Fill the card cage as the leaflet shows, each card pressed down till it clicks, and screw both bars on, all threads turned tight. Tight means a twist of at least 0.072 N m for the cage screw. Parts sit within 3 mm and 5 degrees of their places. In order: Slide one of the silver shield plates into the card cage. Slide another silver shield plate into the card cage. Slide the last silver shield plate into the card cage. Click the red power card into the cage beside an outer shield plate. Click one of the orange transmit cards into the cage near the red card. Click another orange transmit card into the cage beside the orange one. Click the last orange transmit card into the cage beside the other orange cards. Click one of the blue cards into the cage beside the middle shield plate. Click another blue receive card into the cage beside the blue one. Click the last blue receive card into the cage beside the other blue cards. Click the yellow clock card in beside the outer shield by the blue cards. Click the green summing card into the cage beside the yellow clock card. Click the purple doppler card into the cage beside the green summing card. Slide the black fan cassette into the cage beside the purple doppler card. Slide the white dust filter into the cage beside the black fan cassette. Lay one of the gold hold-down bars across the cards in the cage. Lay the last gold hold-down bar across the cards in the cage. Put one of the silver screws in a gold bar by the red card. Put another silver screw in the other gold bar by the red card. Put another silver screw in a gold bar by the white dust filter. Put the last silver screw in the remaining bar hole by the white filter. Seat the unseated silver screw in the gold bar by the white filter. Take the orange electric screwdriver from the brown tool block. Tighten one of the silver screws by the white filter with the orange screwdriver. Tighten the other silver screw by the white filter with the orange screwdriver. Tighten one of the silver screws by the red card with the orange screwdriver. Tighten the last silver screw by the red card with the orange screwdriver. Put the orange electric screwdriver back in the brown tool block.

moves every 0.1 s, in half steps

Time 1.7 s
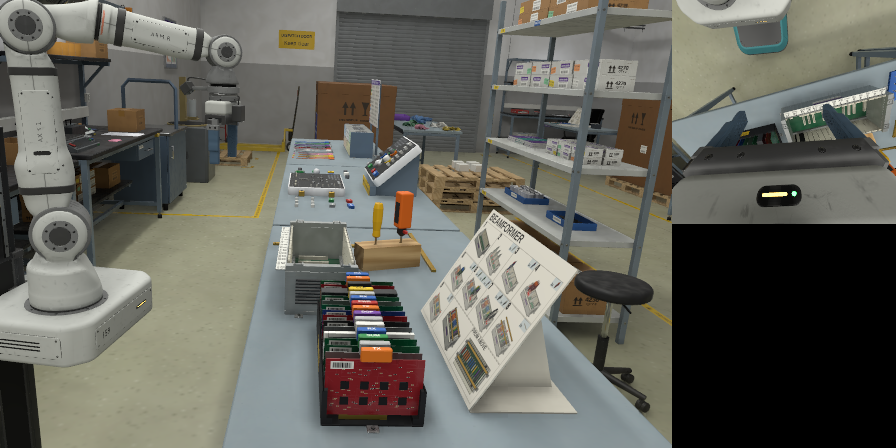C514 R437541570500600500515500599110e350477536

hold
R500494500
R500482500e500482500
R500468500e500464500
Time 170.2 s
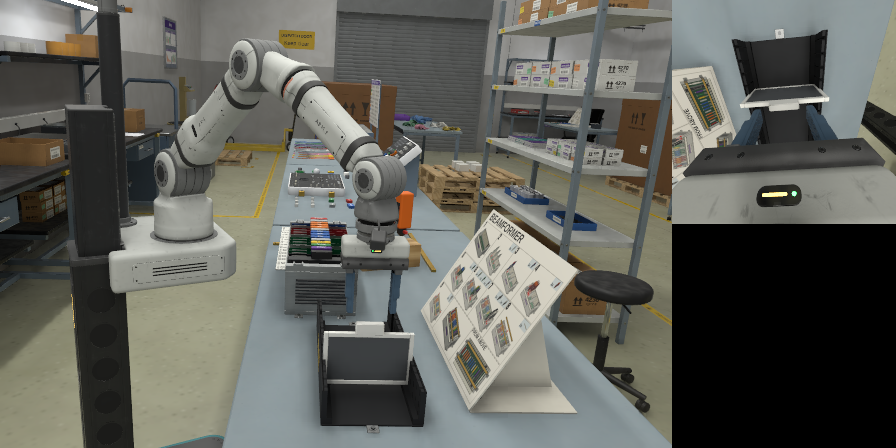C514 R516591478500600500400500495063e460490539

R499518502
R499530502
R501538502
R501534502
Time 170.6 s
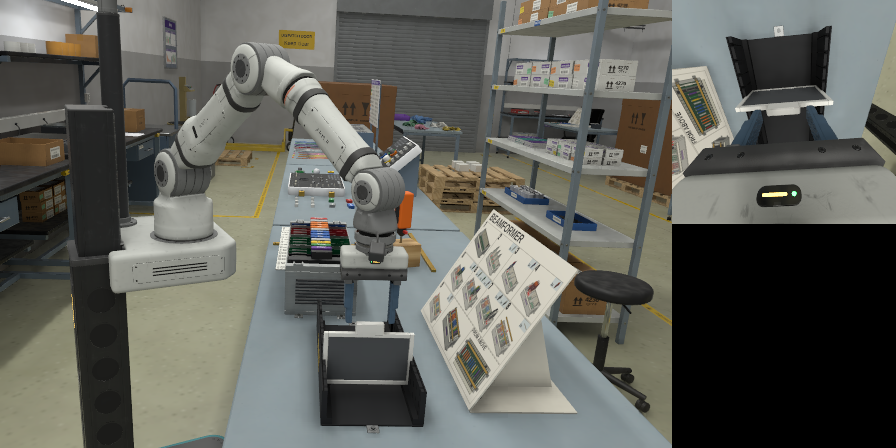C514 R516597478500600500400500495063e461492538

R500524500
R498512501
hold
R500500500
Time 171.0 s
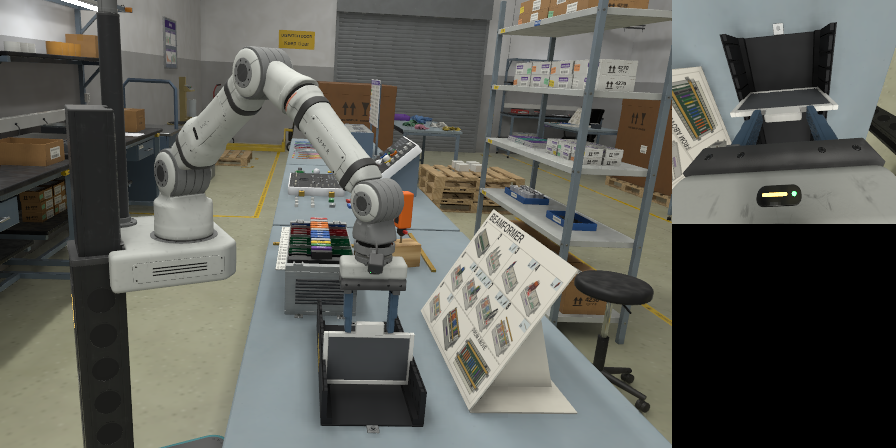C514 R516600479500600500400500495063e462493537

R500500500500500500460
R500500500500500500460
R500500500500500500460
R500498500500500500460
R500500500500500500460
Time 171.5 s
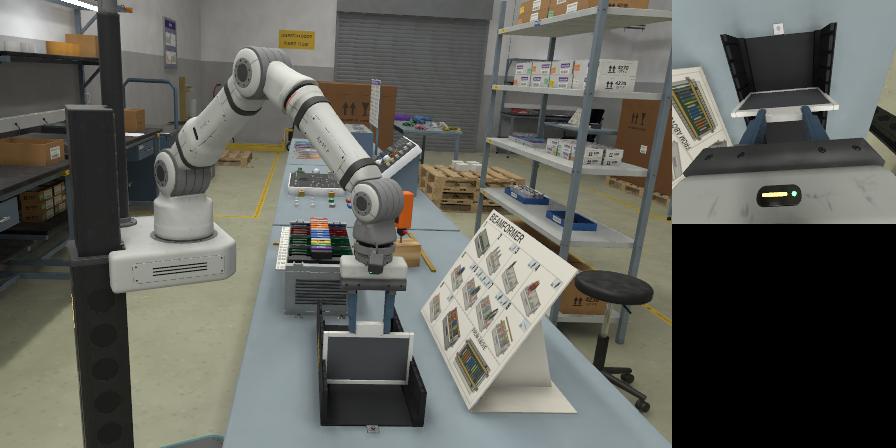C514 R516600479500600500400500495049e462493537

R500500500500500500490
R500498500500500500490
R500486500500500500490
R500468500
R500446500
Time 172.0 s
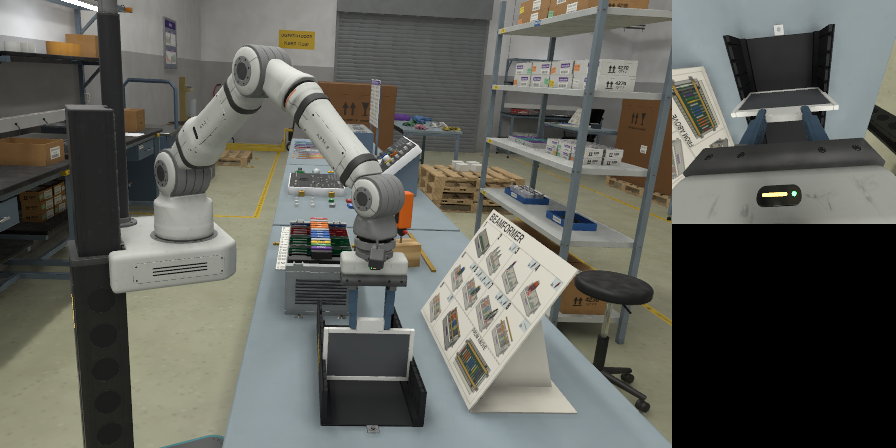C514 R516597478500600500400500495049e461492538

R500430500
R500416500
R501404502
R498398507
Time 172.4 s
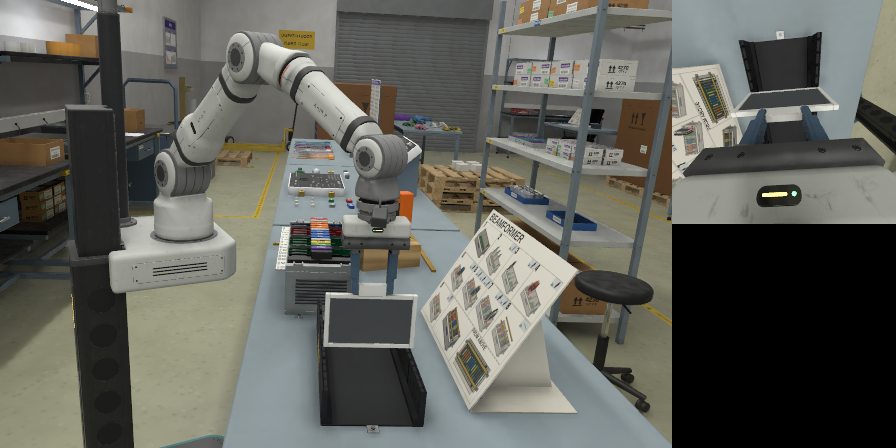C514 R516579479500600500400500495049e457485542

R496400516
R489420546
R483446577
R475470595
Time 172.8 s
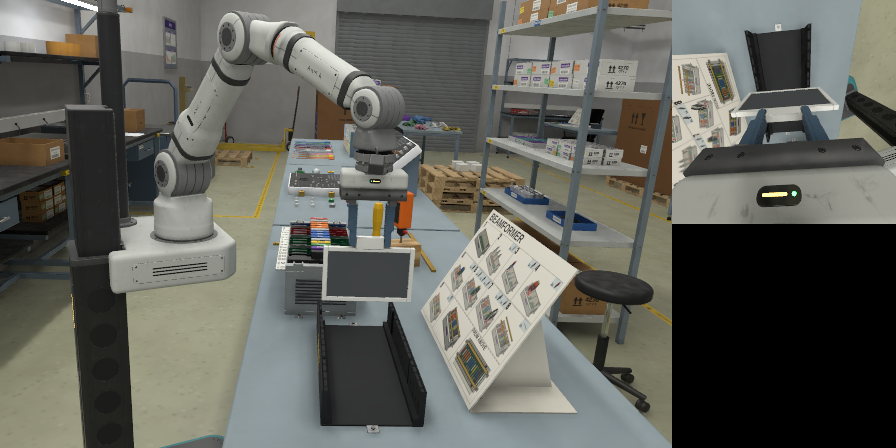C514 R514562488500600499400500495049e451475551

R475488602
R475498604
R475500604
R473498604
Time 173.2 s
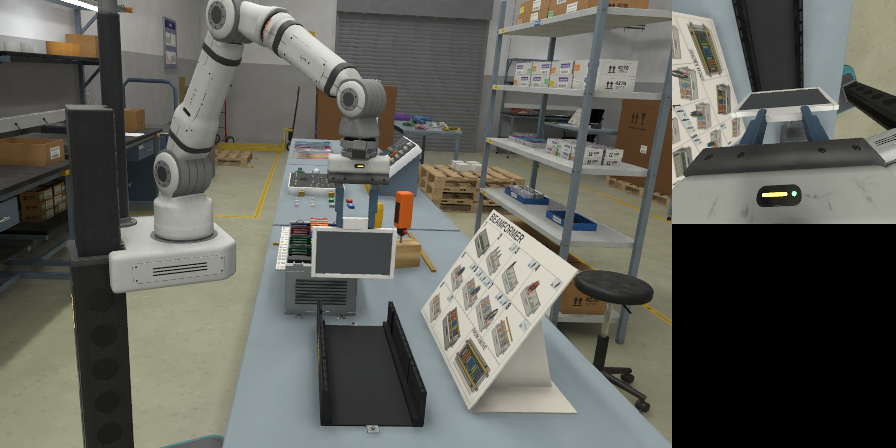C514 R509561511500600499400500495049e442464566

R473498604
R473500604
R475500602
R475500602
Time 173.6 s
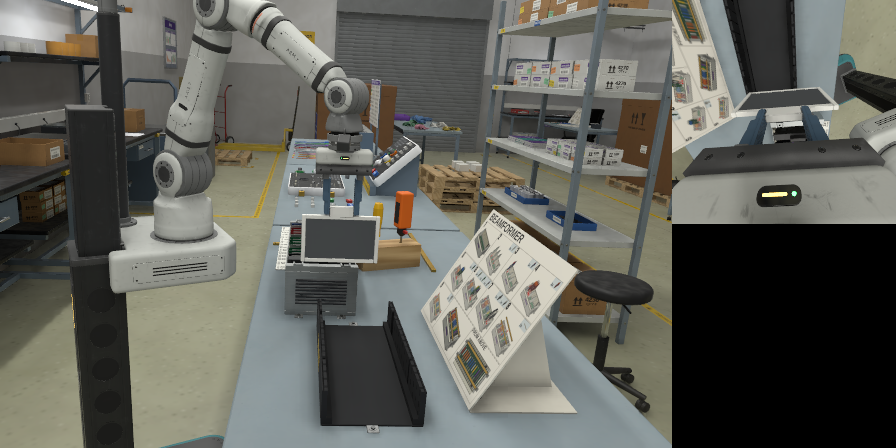C514 R503561533500600499400500495049e433458579

R475500604
R475500604
R474504600
R478522588
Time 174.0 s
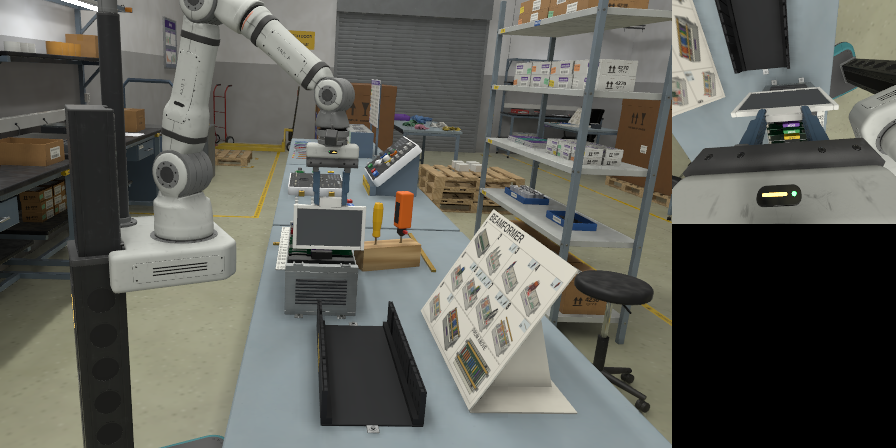C514 R497561556500600499400500495049e423455588

R483540570
R492542539
R498532515
R501518502
